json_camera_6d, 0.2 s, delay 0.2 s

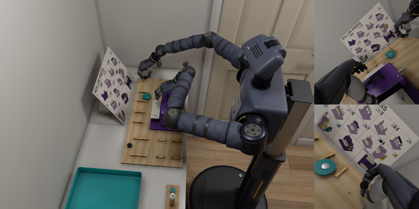R -78 -184 1906, 0 68 73, -100 6 -5, 20, tips 15 28 125, 24 63 126, 6 63 126, -10 41 57, -22 41 51. L 57 -48 1614, 1 68 73, 99 9 -9, 86, tips 15 4 124, 21 -97 126, 4 -97 125, -13 -97 122, -28 -98 105. Base. Camera 2147, 0 -68 -73
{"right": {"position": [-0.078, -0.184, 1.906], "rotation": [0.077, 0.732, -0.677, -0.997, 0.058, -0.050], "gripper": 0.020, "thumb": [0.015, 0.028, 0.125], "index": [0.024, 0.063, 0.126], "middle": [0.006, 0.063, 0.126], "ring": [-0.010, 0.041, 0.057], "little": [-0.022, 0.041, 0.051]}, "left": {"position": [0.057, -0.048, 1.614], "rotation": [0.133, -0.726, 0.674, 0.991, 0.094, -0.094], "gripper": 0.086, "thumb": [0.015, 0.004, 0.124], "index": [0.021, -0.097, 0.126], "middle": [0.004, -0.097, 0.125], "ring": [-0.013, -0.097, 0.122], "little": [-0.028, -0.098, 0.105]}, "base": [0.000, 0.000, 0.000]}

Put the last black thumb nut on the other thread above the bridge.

{"right": {"position": [-0.025, -0.169, 1.820], "rotation": [0.588, 0.578, -0.566, -0.808, 0.437, -0.395], "gripper": 0.005, "thumb": [0.016, 0.046, 0.120], "index": [0.022, 0.054, 0.123], "middle": [0.006, 0.055, 0.123], "ring": [-0.010, 0.043, 0.056], "little": [-0.021, 0.041, 0.051]}, "left": {"position": [-0.015, -0.009, 1.552], "rotation": [0.442, -0.656, 0.612, 0.897, 0.321, -0.304], "gripper": 0.086, "thumb": [0.015, 0.004, 0.124], "index": [0.021, -0.097, 0.126], "middle": [0.004, -0.098, 0.125], "ring": [-0.013, -0.098, 0.122], "little": [-0.028, -0.098, 0.105]}, "base": [0.000, 0.000, 0.000]}
